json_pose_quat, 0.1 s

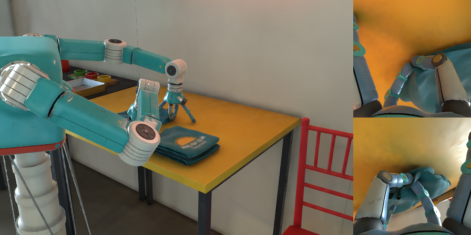R 377 15 27, -13 55 -83, -30 77 56, 1, tips 0 -8 119, 91 0 113, 0 7 118, -91 0 113. L 557 93 11, -6 5 -100, -63 -78 -1, 1, tips 0 8 120, 91 0 113, 0 -7 118, -88 0 116. Base. Camera 125 -1201 534, 31 88 -36, 94 -33 -1
{"right": {"position": [0.377, 0.015, 0.027], "rotation": [0.017, 0.166, -0.941, -0.295], "gripper": 0.001, "thumb": [0.000, -0.008, 0.119], "index": [0.091, 0.000, 0.113], "middle": [0.000, 0.007, 0.118], "ring": [-0.091, 0.000, 0.113]}, "left": {"position": [0.557, 0.093, 0.011], "rotation": [0.016, -0.943, 0.331, 0.035], "gripper": 0.001, "thumb": [0.000, 0.008, 0.120], "index": [0.091, 0.000, 0.113], "middle": [0.000, -0.007, 0.118], "ring": [-0.088, 0.000, 0.116]}, "base": [0.000, 0.000, 0.000]}

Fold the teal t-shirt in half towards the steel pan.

{"right": {"position": [0.378, 0.013, 0.026], "gripper": 0.000, "thumb": [0.000, -0.006, 0.119], "index": [0.085, 0.000, 0.117], "middle": [0.000, 0.004, 0.118], "ring": [-0.085, 0.000, 0.117]}, "left": {"position": [0.558, 0.093, 0.012], "gripper": 0.000, "thumb": [0.000, 0.007, 0.119], "index": [0.085, 0.000, 0.117], "middle": [0.000, -0.003, 0.117], "ring": [-0.086, 0.000, 0.117]}}
